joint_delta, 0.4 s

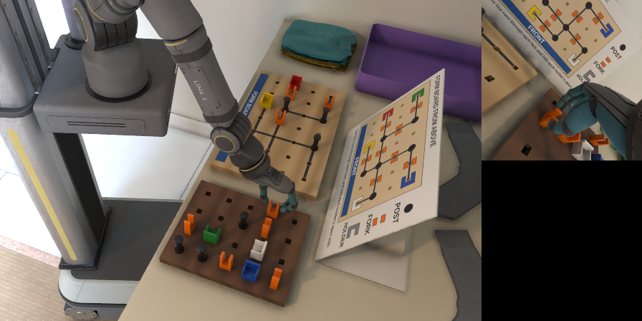R joints 57 40 18 119 -24 -12 -1, 423 -235 828, 0 0 -100, 94 -34 0, 29, tips 13 19 105, 18 61 105, 4 61 105. Torso joints 579. Base. Camera 304 -762 1573, 4 65 -76, 100 0 6

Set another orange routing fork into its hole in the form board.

R492510491497503491496476t500507500i500493500m500493500 B500500500
